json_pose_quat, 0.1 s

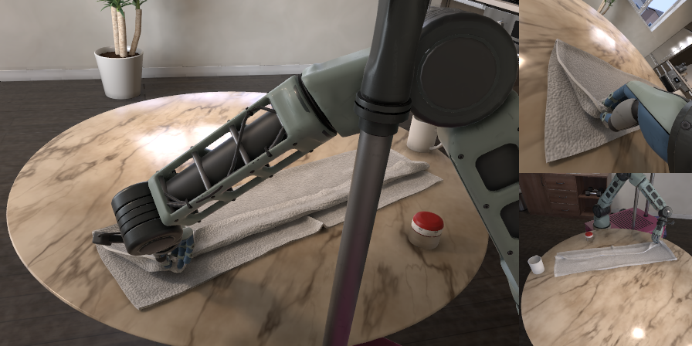R 153 561 780, 4 1 -100, 89 46 4, 0, tips 10 43 100, 18 49 106, 3 52 107, -10 43 102, -23 44 92. Camera -310 122 1337, 75 43 -50, 52 -85 5
{"arm": {"position": [0.153, 0.561, 0.780], "rotation": [0.015, 0.520, 0.854, 0.016], "gripper": 0.000, "thumb": [0.010, 0.043, 0.100], "index": [0.018, 0.049, 0.106], "middle": [0.003, 0.052, 0.107], "ring": [-0.010, 0.043, 0.102], "little": [-0.023, 0.044, 0.092]}}

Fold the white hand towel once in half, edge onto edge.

{"arm": {"position": [0.152, 0.561, 0.781], "rotation": [0.015, 0.524, 0.851, 0.015], "thumb": [0.017, 0.063, 0.088], "index": [0.017, 0.029, 0.097], "middle": [0.004, 0.039, 0.100]}}
